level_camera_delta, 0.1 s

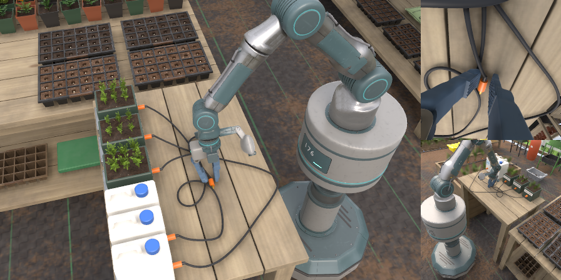R 14 1095 783, 11 98 -17, 98 -7 20, 22. Base. Camera 1973, 0 76 65, 100 0 0

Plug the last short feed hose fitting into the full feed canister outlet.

R510499502498497497500 B500500500
